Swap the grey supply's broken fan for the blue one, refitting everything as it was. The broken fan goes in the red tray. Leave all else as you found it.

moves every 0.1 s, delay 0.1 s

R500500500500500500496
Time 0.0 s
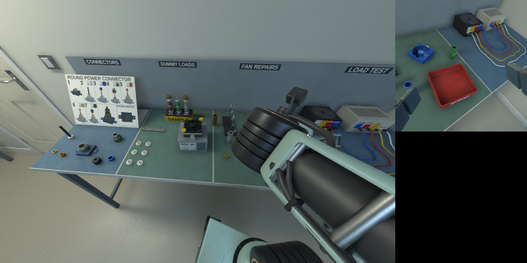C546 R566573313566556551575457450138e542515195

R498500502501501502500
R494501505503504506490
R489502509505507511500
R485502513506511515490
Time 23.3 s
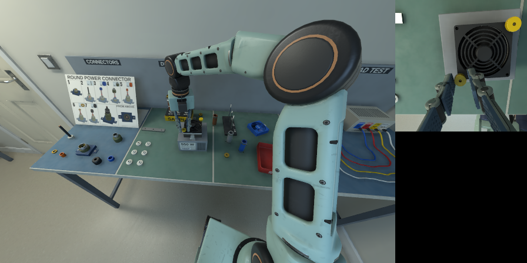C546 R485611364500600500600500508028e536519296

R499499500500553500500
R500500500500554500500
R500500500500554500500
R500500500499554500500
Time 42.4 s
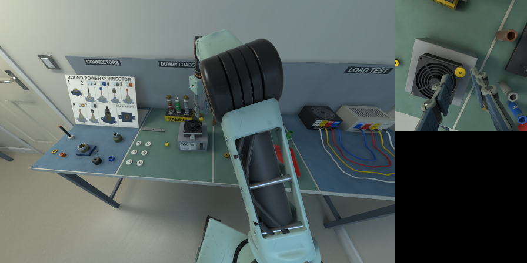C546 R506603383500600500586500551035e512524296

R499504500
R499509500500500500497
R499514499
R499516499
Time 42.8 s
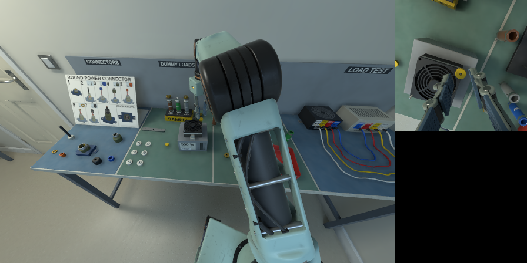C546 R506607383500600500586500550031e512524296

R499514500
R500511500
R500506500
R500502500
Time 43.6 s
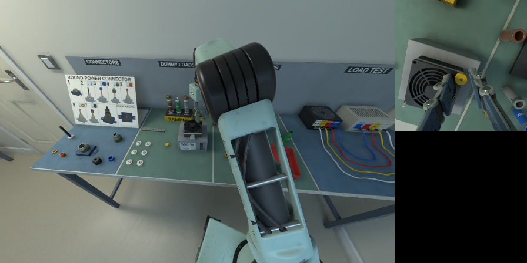C546 R506612383501600500586499550021e511525296

hold
hold
hold
hold
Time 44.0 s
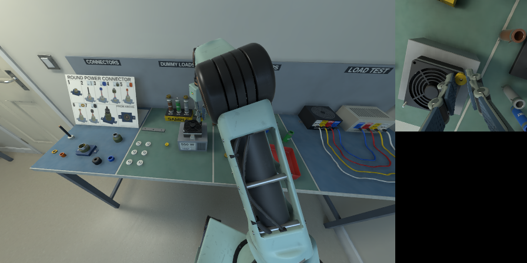C546 R506612383501600500586499550018e511525296

hold
R500499500500477500500
R500499500500454501500
R500499500500445501500
R500499500500444500500
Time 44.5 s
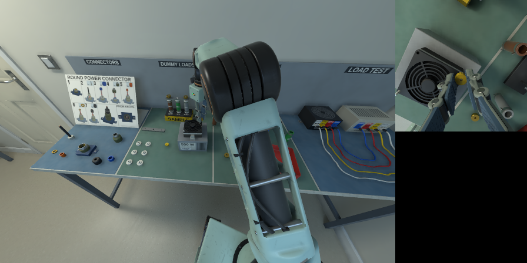C546 R506612383500600500557499582018e514524297

R500499500500445500500
R500499500500446500500e508499502
R500499500500445500500
R500499500500445500500
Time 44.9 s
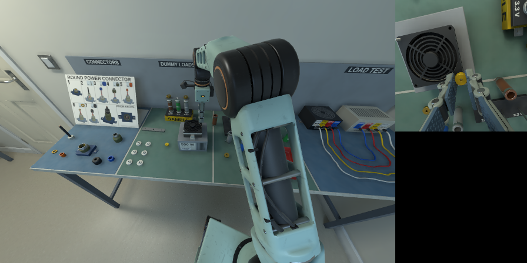C546 R506612383500600500469500595018e518523298

R500499499500444500500
R500499499500445500500
R500499499500445500500
R500499499500446500500
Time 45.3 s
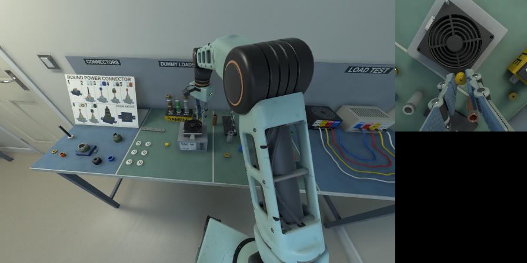C546 R506612383500600500409500541018e523523298

R501499499500445500500
R501499499500444500500
R501499499500446500500
R501499499500446500500
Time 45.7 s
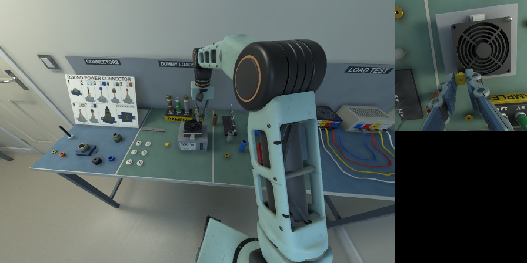C546 R506612383500600500404500471018e528523300

R501499499500445500500
R501499499500444500500
R501499499500445500500
R501499499500445500500
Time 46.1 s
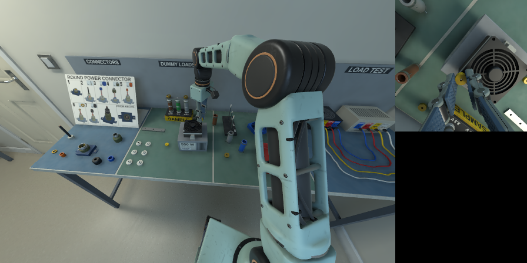C546 R506612383500600500455500411018e533523301

R501499499501444500500
R501499499501445500500
R501499499500445500500
R501499499500445500500
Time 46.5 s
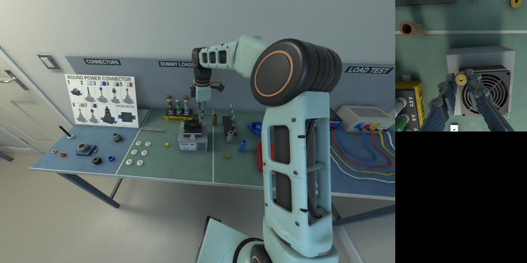C546 R506612383500600500535500406018e537524303

R502499499500445500500
R502499499500444500500
R502499499500445500500
R502499499500449500500e508502503
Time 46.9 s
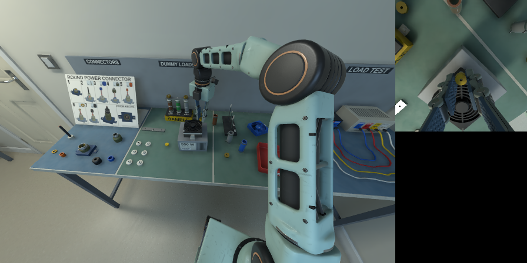C546 R506611383501600500593500463018e542526304

R502499500500469500500
R502499500500489500500
R502499499500498500500
hold
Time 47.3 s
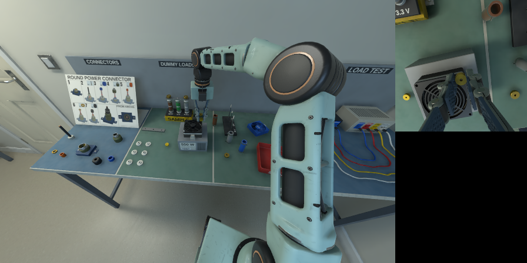C546 R506612383501600500600499501018e543526305

R500500500
hold
hold
hold
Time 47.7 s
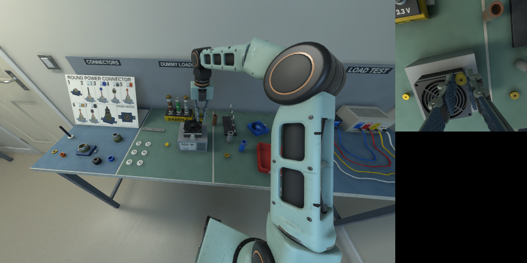C546 R506612383501600500600499501018e543526305

R501499500500504500510
R502499500500510500500
R502499500500527500500
R500500499500544500500
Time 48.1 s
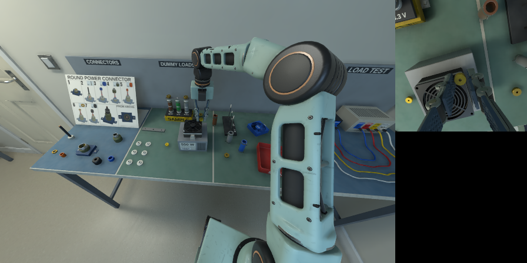C546 R506611383501600500598499481028e542526305

R499500499500553500500
R499500500500555500500
R500500501500554500500
R500500500500554500500
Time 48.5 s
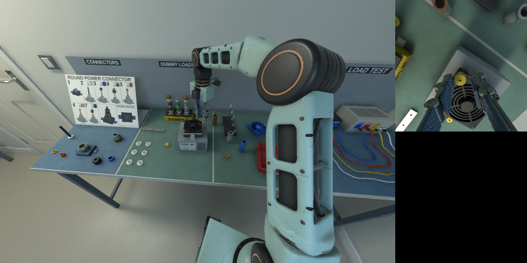C546 R506611383501600500555500417028e537524303

R500500500500555500500
R500500500500555500500
R500500500500555500500
R499500500500555500500
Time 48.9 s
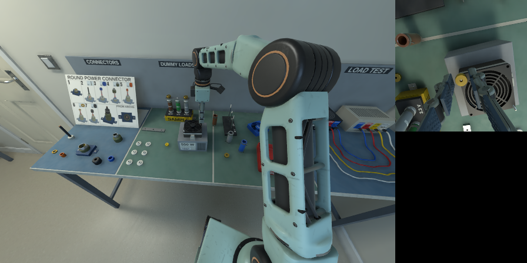C546 R506611383500600500477500403028e533523301

R499500500500554500500
R500500500500553500500
R500500500499555500500
R500500500499555500500
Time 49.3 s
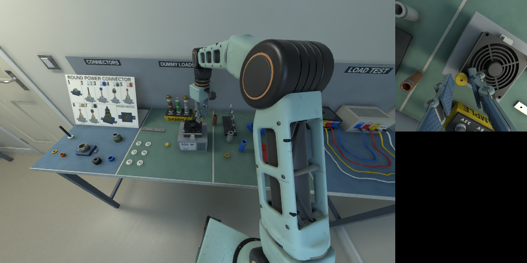C546 R506611383500600500413500450028e529523300

R500501500500554500500
R500500500500554500500
R500500500500554500500
R500500500500555500500
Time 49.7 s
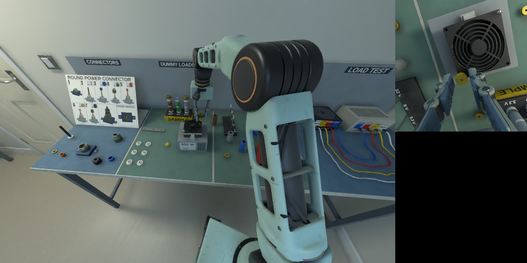C546 R506611383500600500404500528028e524523299

R500500500500555500500
R500500500500555500500
R500500500500554500500
R499500500500554500500
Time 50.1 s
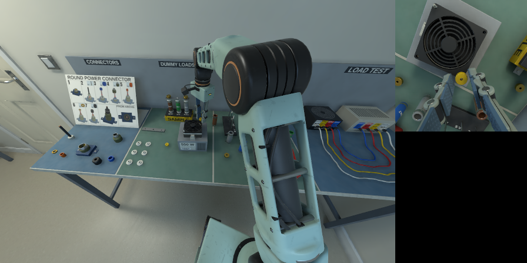C546 R506611383500600500454500589028e520523298

R500500500500554500500
R500500500499554500500
R500500500499555500500
R499500500500555500500e485503497
